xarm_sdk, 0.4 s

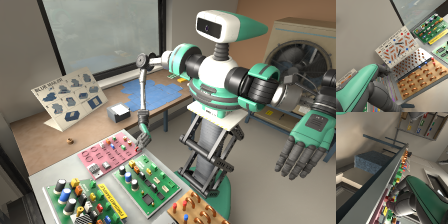R 383 -210 18, 91 17 -38, -20 98 -2, 0, tips 15 37 125, 16 57 126, 6 44 74, -10 41 66, -21 39 59. L 297 420 394, 0 -1 -100, -100 0 0, 96, tips 15 12 123, 21 -106 124, 4 -106 125, -13 -107 122, -28 -104 102. Base. Camera 775 449 783, -56 -60 -57, -73 69 0
right.set_servo_cartesian([382.9, -210.0, 17.8, -176.9, 67.5, -165.8])
right.set_gripper_position(0)
right.move_thumb(14.9, 36.7, 124.7)
right.move_index(15.8, 57.5, 125.7)
right.move_middle(6.1, 43.5, 74.0)
right.move_ring(-10.0, 40.6, 66.0)
right.move_little(-21.2, 39.0, 59.3)
left.set_servo_cartesian([296.5, 420.0, 393.6, 180.0, -0.4, -89.9])
left.set_gripper_position(850)
left.move_thumb(15.1, 12.0, 123.1)
left.move_index(21.1, -105.7, 124.2)
left.move_middle(4.0, -106.2, 125.3)
left.move_ring(-12.5, -106.9, 121.5)
left.move_little(-28.1, -104.4, 102.2)
base.move(0.0, 0.0, 0.0)

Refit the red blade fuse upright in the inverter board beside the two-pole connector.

right.set_servo_cartesian([382.8, -209.6, 36.3, -181.0, 64.9, -174.9])
right.move_thumb(16.0, 45.9, 122.4)
right.move_index(16.9, 49.2, 123.5)
right.move_middle(6.2, 43.6, 68.9)
right.move_ring(-9.9, 40.5, 60.8)
right.move_little(-20.0, 39.1, 55.6)
left.set_servo_cartesian([296.6, 419.9, 393.6, 180.0, -0.4, -89.9])
base.move(-0.1, 0.0, 0.0)
